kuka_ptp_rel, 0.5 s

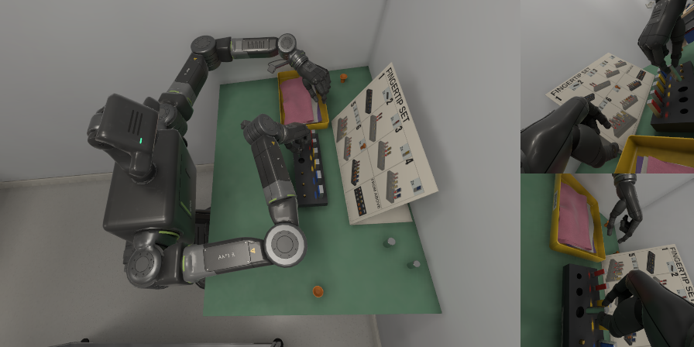R joints 101 2 -81 100 53 -87 45, 465 128 110, 26 -22 -94, 70 71 2, 3, tips 15 33 124, 16 57 125, 6 45 63, -10 43 56, -22 42 51. L joints 99 71 -91 83 149 -48 -69, 570 319 114, 28 -42 -87, -48 72 -50, 14, tips 15 -26 124, 15 -68 126, 6 -43 74, -10 -40 66, -21 -39 60. Torso joints 201. Base. Camera 394 -324 846, -9 46 -89, 99 -9 -14

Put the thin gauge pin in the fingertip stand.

R: PTP_REL {A1 1.82, A2 -8.21, A3 -4.54, A4 -10.66, A5 0.64, A6 5.15, A7 1.05}
R: GRIP(0.0)
L: PTP_REL {A1 -0.32, A2 -0.13, A3 -0.07, A4 -0.08, A5 0.11, A6 0.16, A7 -0.24}
L: GRIP(14.6)
SET_torso({t1 1.8})
